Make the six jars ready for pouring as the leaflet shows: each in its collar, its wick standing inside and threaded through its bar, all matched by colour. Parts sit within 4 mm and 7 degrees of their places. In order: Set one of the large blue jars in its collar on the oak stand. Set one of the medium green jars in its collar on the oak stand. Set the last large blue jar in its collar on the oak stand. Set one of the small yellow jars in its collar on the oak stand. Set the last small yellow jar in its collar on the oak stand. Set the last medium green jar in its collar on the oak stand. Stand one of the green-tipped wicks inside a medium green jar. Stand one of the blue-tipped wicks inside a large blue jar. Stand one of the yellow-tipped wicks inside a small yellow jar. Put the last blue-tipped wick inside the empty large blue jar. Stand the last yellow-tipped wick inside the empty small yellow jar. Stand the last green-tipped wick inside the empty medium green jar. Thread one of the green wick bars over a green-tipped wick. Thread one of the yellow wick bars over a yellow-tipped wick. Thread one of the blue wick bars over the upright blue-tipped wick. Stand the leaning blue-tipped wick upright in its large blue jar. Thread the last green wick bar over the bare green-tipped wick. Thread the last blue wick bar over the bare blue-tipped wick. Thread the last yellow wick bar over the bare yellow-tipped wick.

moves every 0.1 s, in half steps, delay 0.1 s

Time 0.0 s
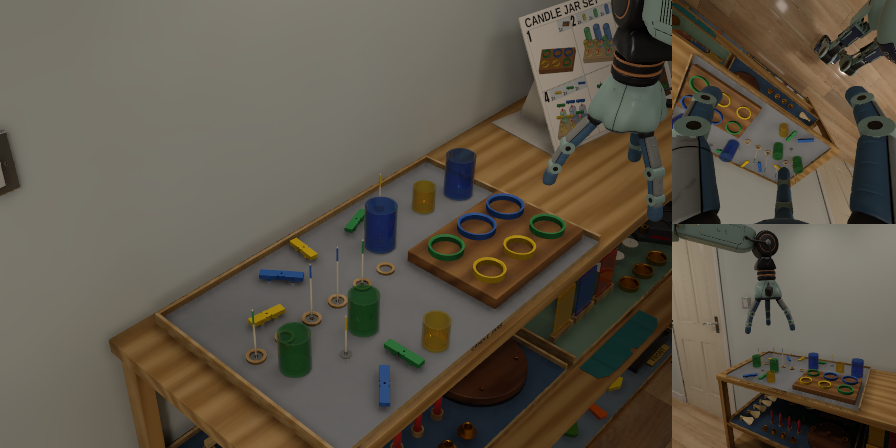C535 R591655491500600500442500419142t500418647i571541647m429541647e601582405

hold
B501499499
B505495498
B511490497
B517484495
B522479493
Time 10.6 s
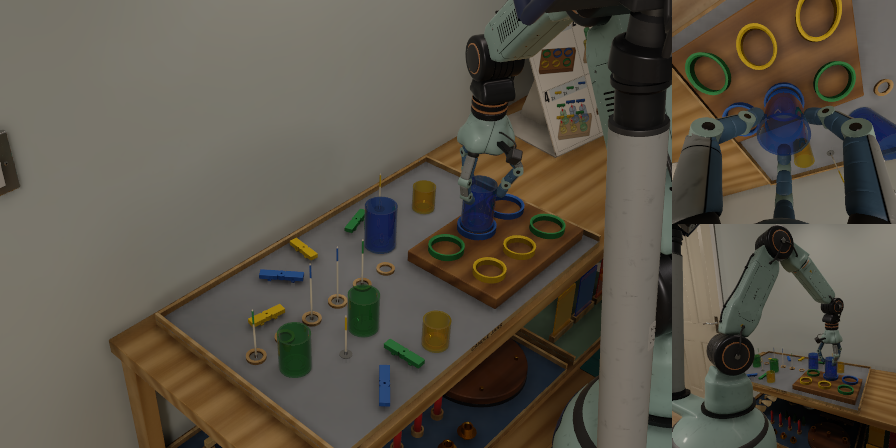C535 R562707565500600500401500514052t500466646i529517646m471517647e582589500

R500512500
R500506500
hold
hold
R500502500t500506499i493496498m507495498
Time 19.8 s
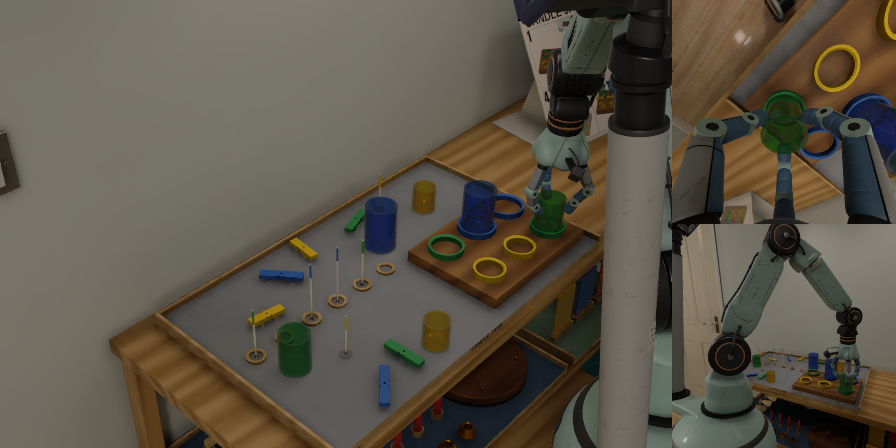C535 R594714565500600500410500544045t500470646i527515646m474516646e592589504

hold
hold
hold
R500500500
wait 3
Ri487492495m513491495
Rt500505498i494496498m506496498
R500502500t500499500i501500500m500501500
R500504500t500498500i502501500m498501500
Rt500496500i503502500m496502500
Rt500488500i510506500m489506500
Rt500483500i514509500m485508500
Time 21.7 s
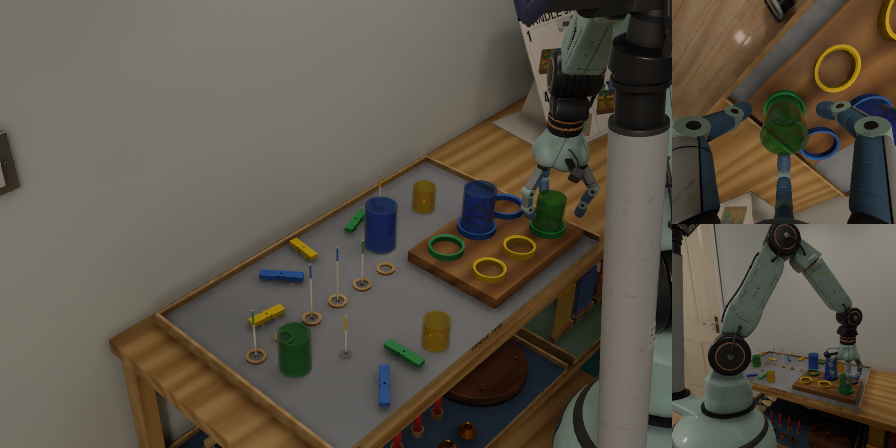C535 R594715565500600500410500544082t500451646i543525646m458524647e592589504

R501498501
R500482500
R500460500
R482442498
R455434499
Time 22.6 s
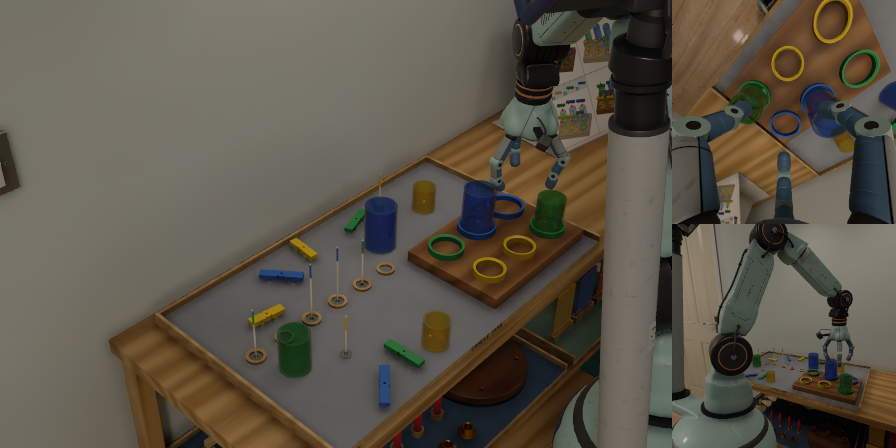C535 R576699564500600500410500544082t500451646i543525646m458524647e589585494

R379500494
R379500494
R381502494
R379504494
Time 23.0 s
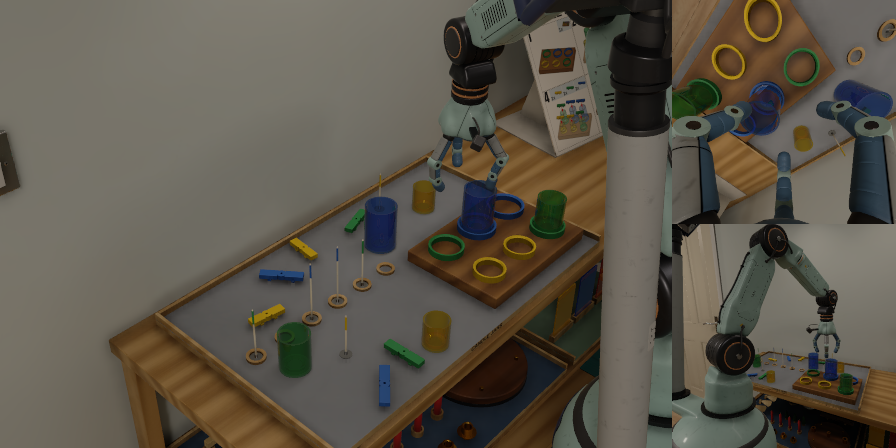C535 R550699563501600500410501544082t500451646i543525646m458524647e581588496

R381510494
R386518495
R408524496
R436530497
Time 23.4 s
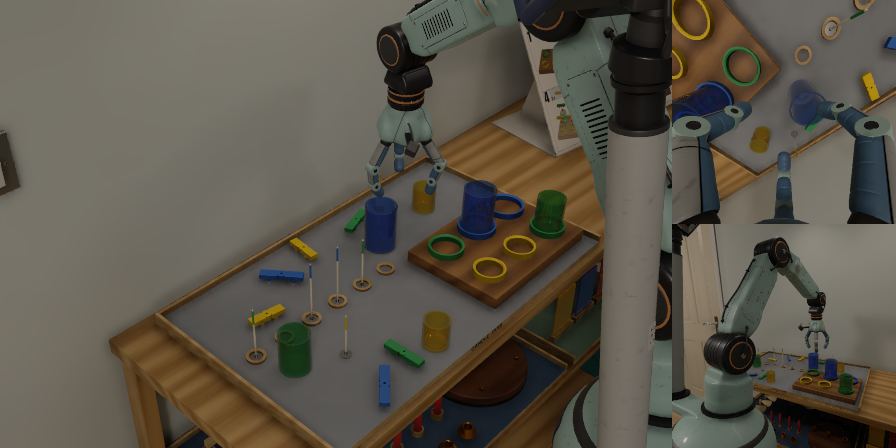C535 R525701561501600500410501544082t500451646i543525646m458524647e571594500

R466528499
R486522500
R496512501
hold
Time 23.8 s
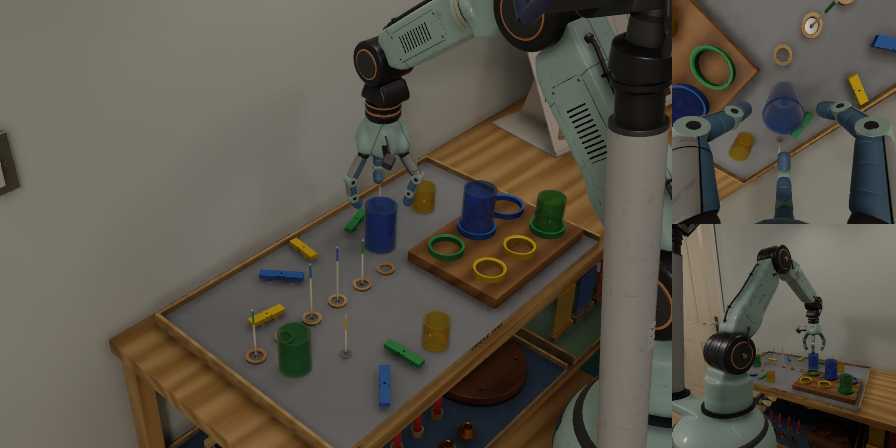C535 R518707561501600500410501544082t500451646i543525646m458524647e565598503

hold
R500500500
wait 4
R501500499
R500500497
hold
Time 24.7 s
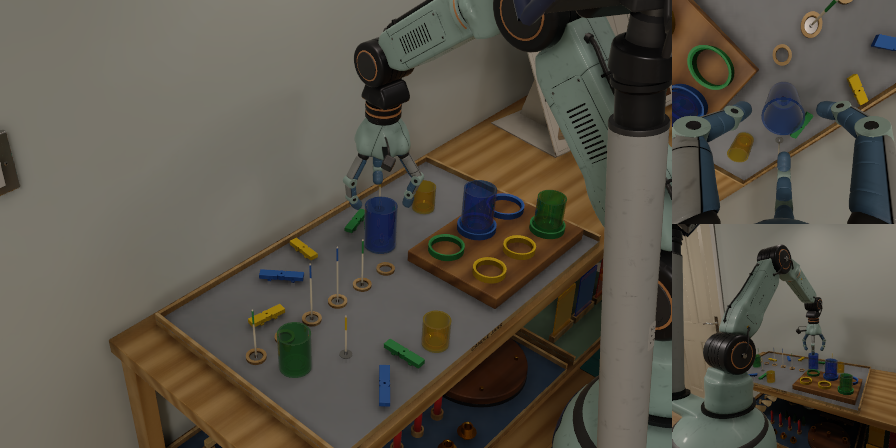C535 R518707561500600500410500544082t500451646i543525646m458524647e565598503

hold
R500502500t500501500i499499500m501499500
R501516499t500505500i496497500m504497500
R503530497
R501532499t500505500i496498500m504498500
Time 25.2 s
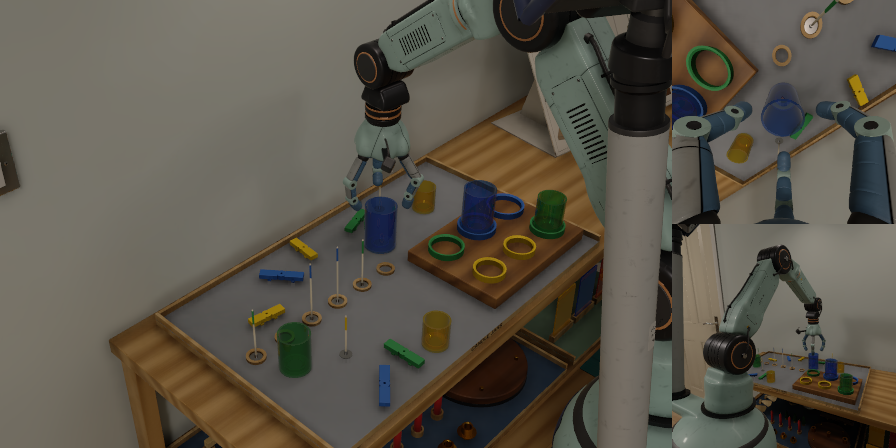C535 R518708561500600500410500544079t500452646i542524646m459523647e565599504

R500528500t500505500i496498500m505498500
R499520499t500505500i496498500m505498500
R499516499t500505500i496498500m505497500
R500510500t500505500i496498500m505497500
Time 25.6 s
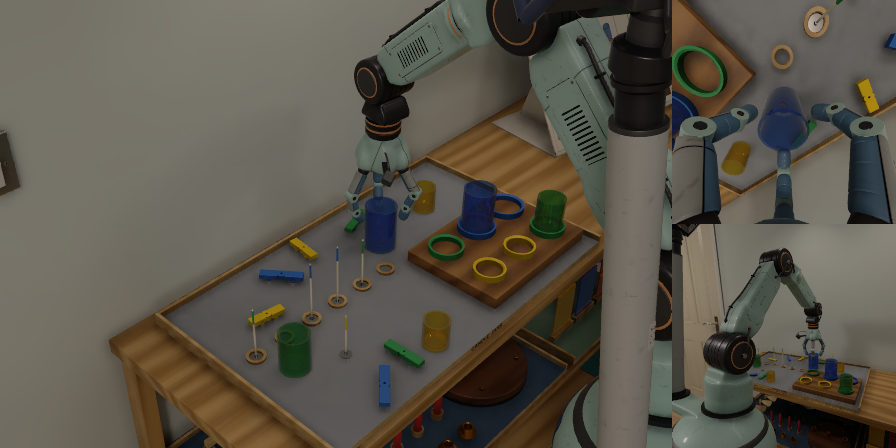C535 R518714560500600500410500544067t500459646i537521646m464521647e563601505

Rt500505500i496498500m505497500
Rt500505500i496498500m505497500
Rt500499500i496498500m505497500
Rt500499500i496498501m500499500
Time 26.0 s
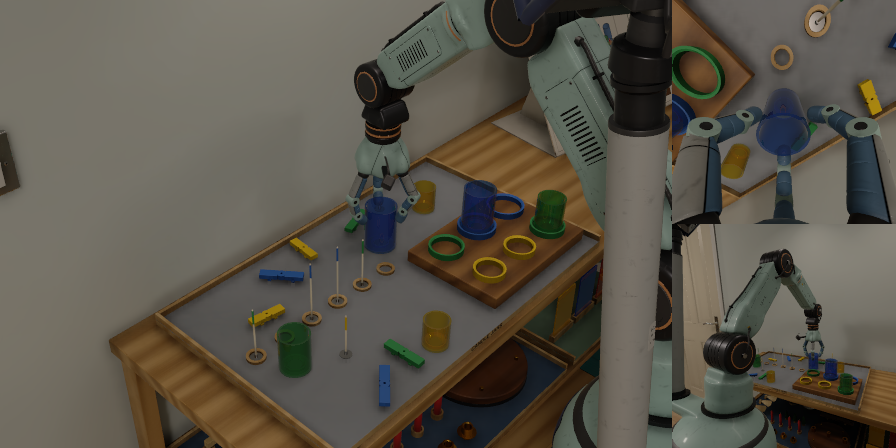C535 R518715560500600500410500544057t500464647i533519646m469518647e563601506

Ri496498500
Ri499500500m502499499
Rt500505499i495497498m508496498
Rt500510498i490494497m513492496
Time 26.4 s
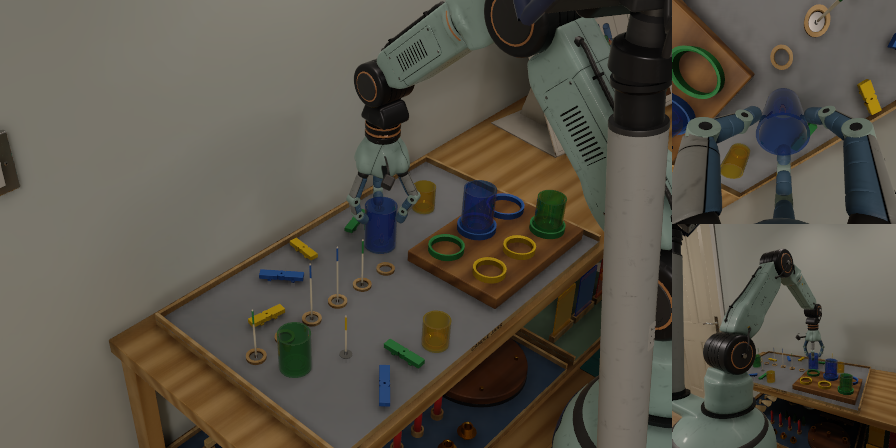C535 R518715560500600500410500544055t500463647i530518647m470517647e563601506

Rt500512497i486492495m516491494
hold
hold
R501478501
R504450502500502500500
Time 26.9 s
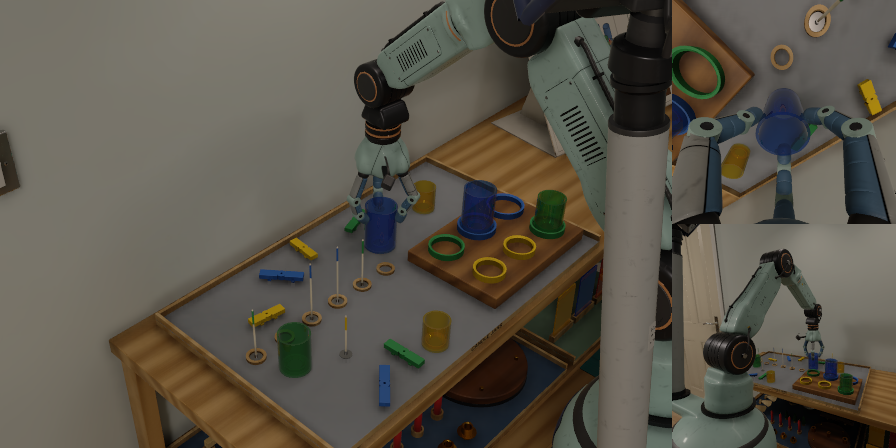C535 R518715560500600500410500544052t500464647i529516646m472517646e563601506

R511422503500510500500
R521404505500518500500
R541398514500522500500
R562402522500524500500
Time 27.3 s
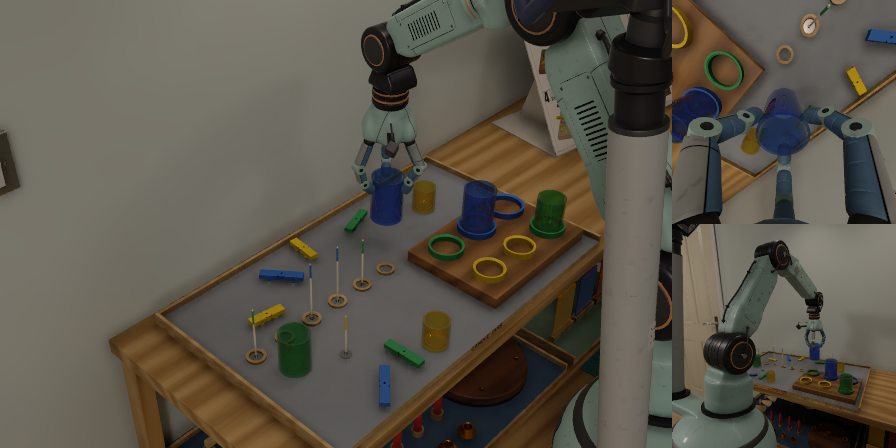C535 R521698561500600500415500552052t500464647i529516646m472517646e568595501

R583422529500526500500
R598444534499526499500
R609466537499526499500
R613486539499526499500
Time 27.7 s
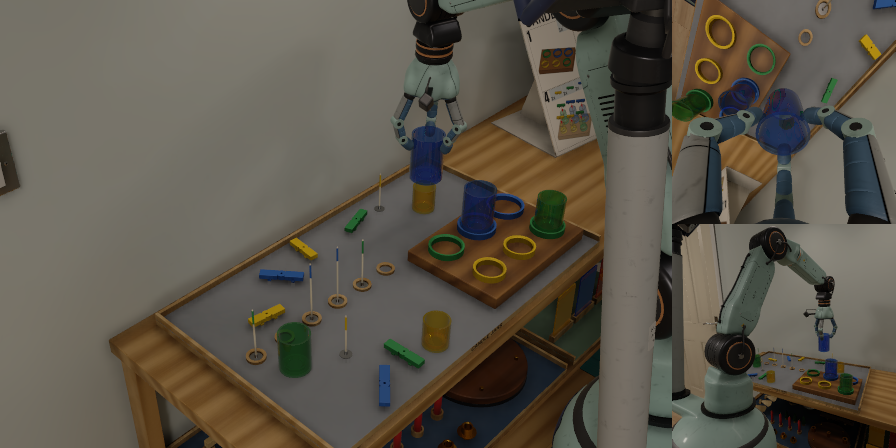C535 R540682568499600500426500567052t500464647i529516646m472517646e578589496

R616496542499526499500
R613502539501524499500
R609520537501526499500
R595538534500524497500
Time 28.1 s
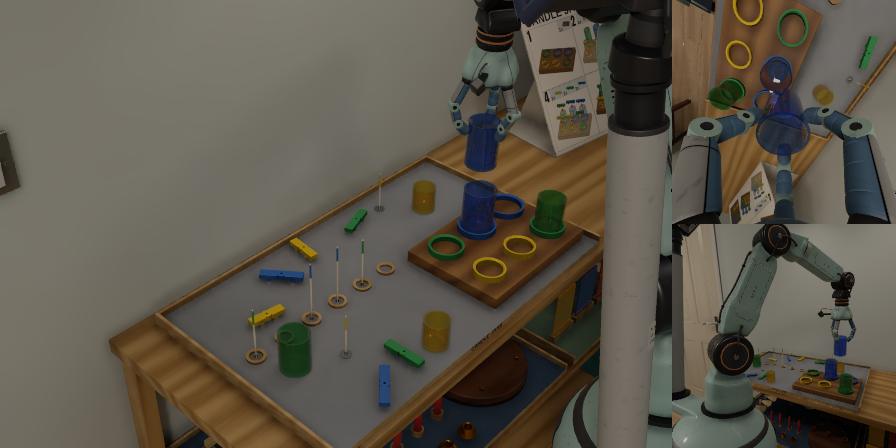C535 R565682577499600500441500580052t500464647i529516646m472517646e585587498

R563562523500520497500i486494496m514490495
R528578509501518499500
R508574503
R500558500
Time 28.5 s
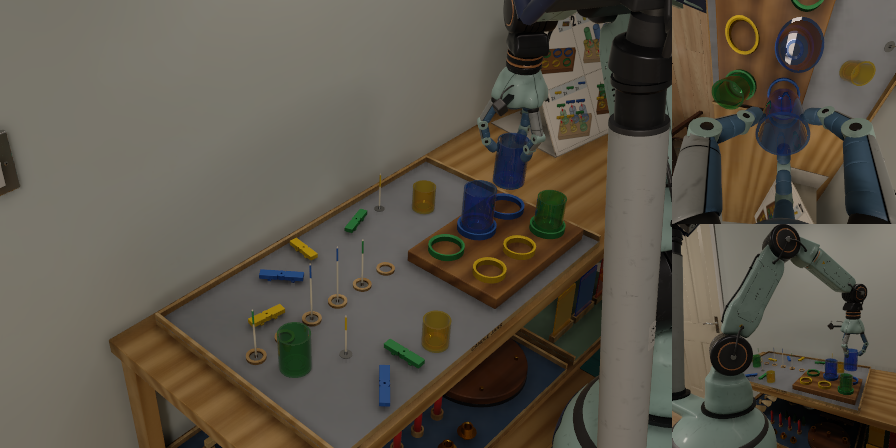C535 R577696581500600500453500588052t500464647i529517646m471516647e588591505

R499540499500500500500
R500522500
R500508500
R500502500
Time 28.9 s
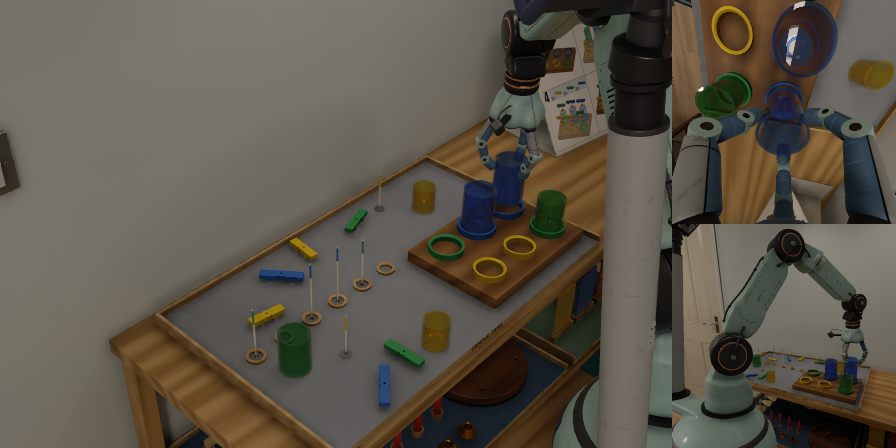C535 R577704581500600500454500589052t500464647i528517646m471516647e587593509

hold
hold
hold
R499508501
R500518503i487493496m515492495
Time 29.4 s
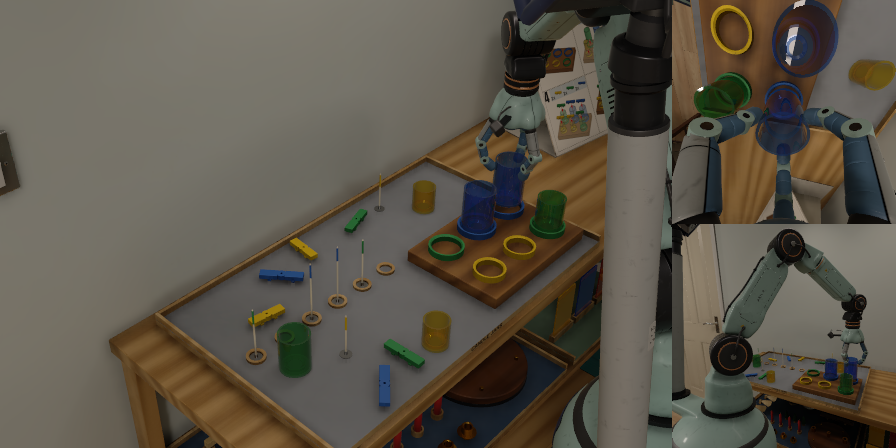C535 R577704581500600500453500589052t500464647i528517646m471516647e587593509

R500520503
R501518501
R500516500
R500514500
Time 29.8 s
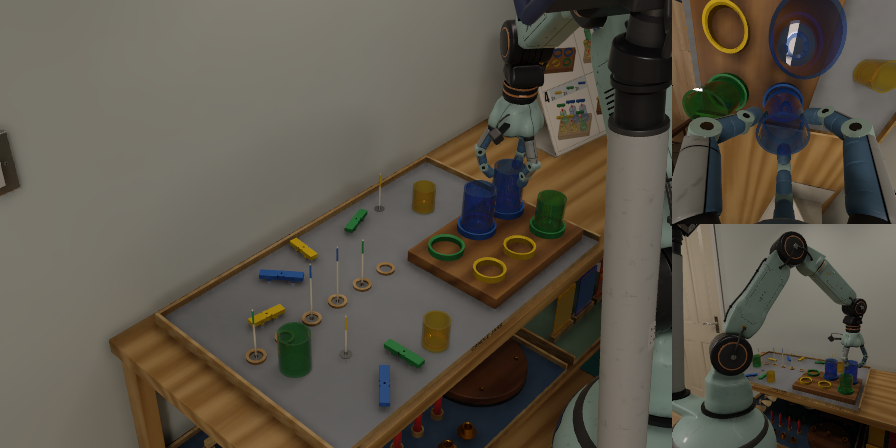C535 R577709581500600500453500589052t500464647i529517646m471517647e587595511

hold
R500502500
hold
hold
R500500500
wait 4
R500500500
hold
hold
Rt500508498i491495497m510494497
R500502500t500502499i497498499m503498499
Rt500499500i501501500m499501500
Rt500497500i503502500m497502500
Rt500495500i505503500m495503500
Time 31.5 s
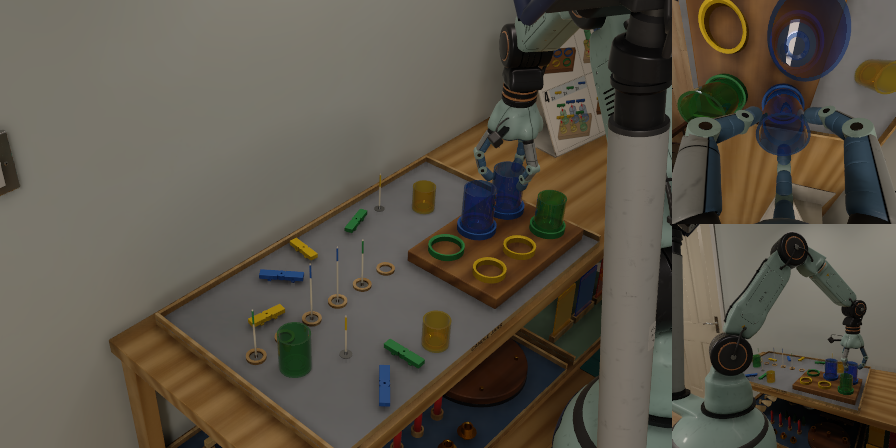C535 R577710581500600500453500589055t500463646i530518646m470518647e587595512

Rt500493500i506504500m493504500
Rt500497500i505502500m495502500
hold
Ri501500500
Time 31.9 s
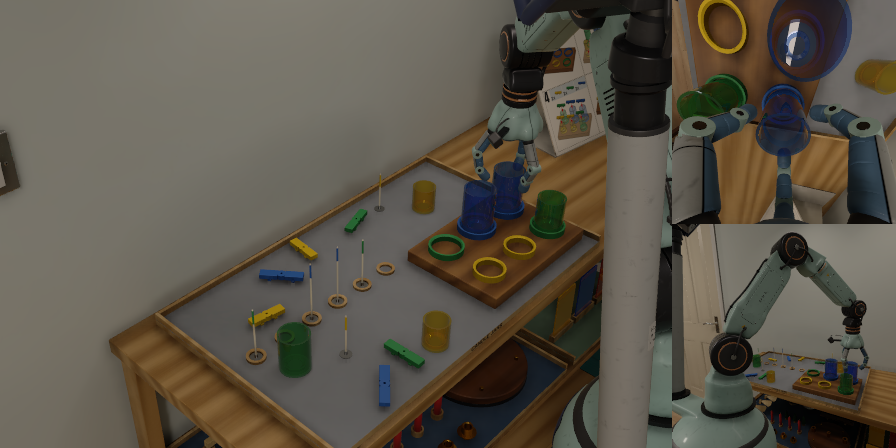C535 R577710581500600500453500589068t500458646i536521646m464521647e587595512

hold
R500492500
R499470501
R487448504
R450446511500506500500
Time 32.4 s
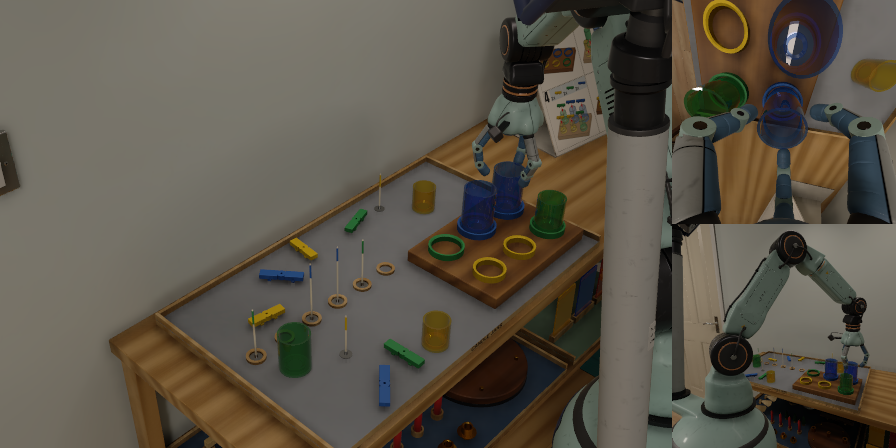C535 R576706581500600500454500589068t500458646i536521646m463521647e587595510

R410456521500510500500
R385478526500514500500
R379504529500516500500
R390538526500516500500
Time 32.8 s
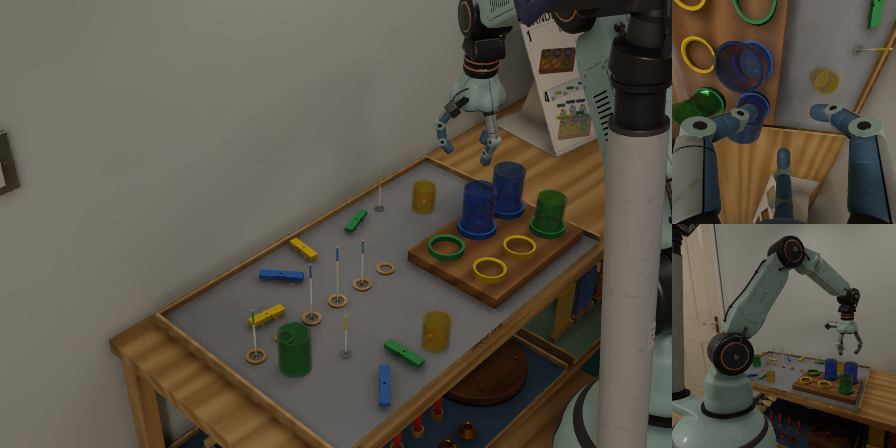C535 R557698586500600500461500592068t500458646i536521646m463521647e582596510

R410564521500516500500
R442574514500514503500
R473566506500510503500
R494544503
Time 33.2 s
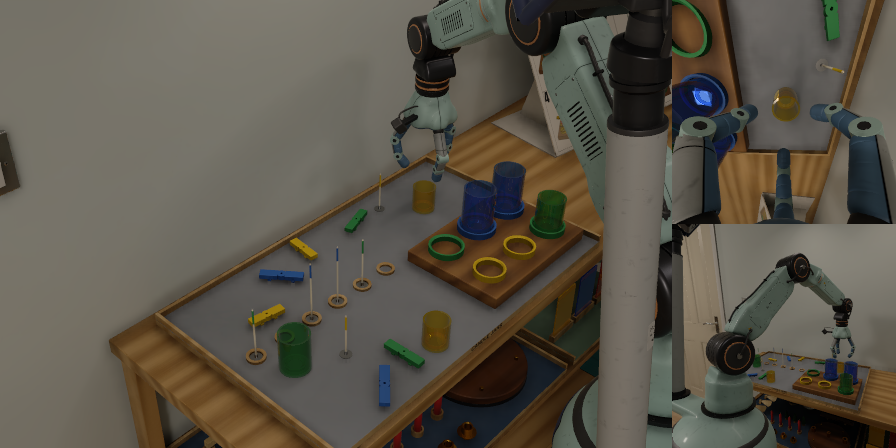C535 R540711590501600499471501596068t500458646i536521646m463521647e572607519

R499524501501502501500
R500512500
hold
hold
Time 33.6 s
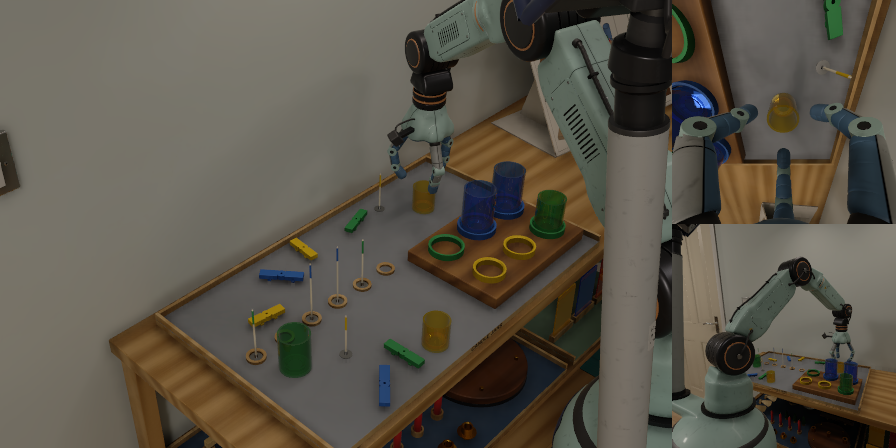C535 R539716590500600500473501596068t500458646i536521646m463521647e570610521

hold
hold
R503516500t500505500i496498500m505498500
R503530500
R501532499t500505500i496498500m505498500
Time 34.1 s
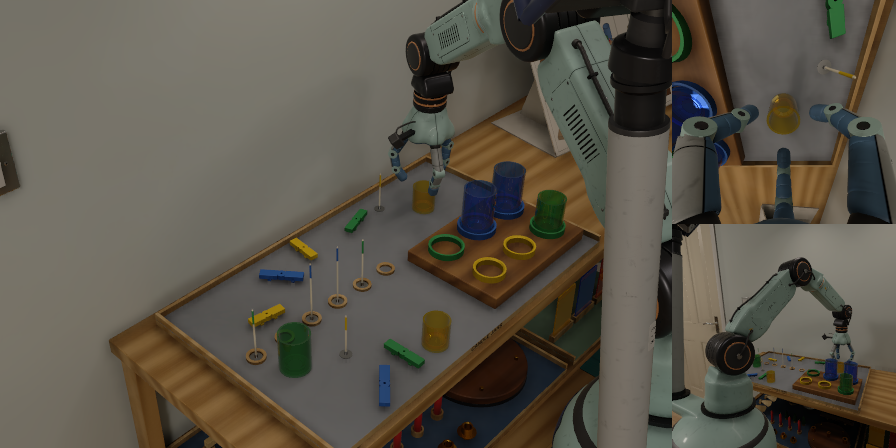C535 R540718590500600500473500596064t500460646i535520646m465520647e570610521

R500528500t500505500i496498500m505497500
R500524500t500505500i496498500m505497500
R500518500t500505500i496498500m505497500
Rt500505500i496498500m505497500
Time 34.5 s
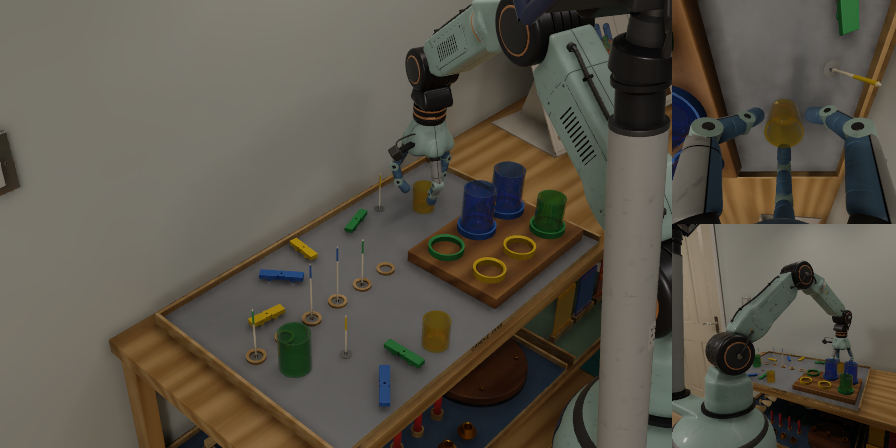C535 R540724590500600500473501596052t500467646i530517646m471517647e570613523

Rt500505500i496498500m505497500
R500500500t500505500i496498500m505497500
Rt500505500i496498500m505497500
Rt500499500i496498500m500499500
Rt500502499i498498499m504498498
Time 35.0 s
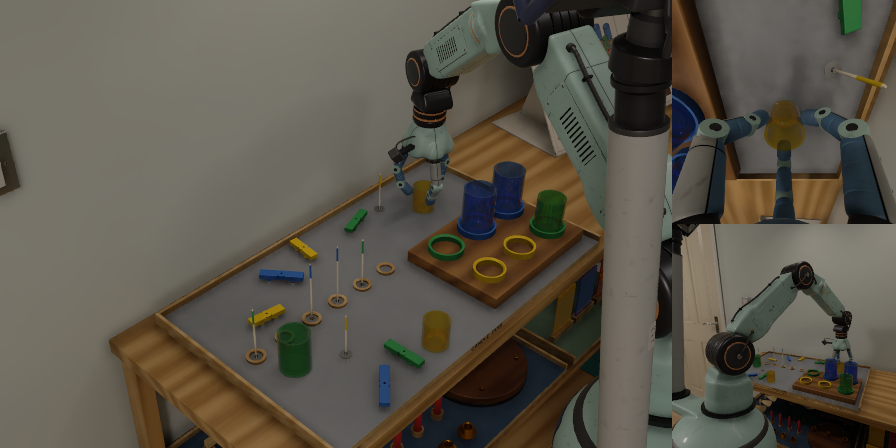C535 R540724590500600500473500596041t500472647i525515647m476514647e569614524

Rt500507497i493496497m509495496
Rt500510497i491495496m512494495
Rt500510497i489494496m512493495
Rt500510497i488493496m513492495
R500496500t500511496i487492495m514491494
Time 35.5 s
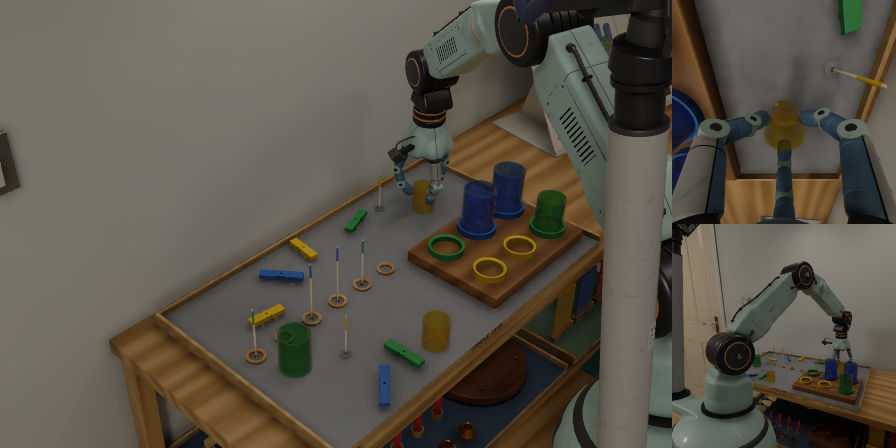C535 R540725590500600500473500596039t500473646i525515646m478514646e569614524

R501476499t500508497i491494496m509494496
R503450497
R507420493500492500500
R513398485500482500500i491495497
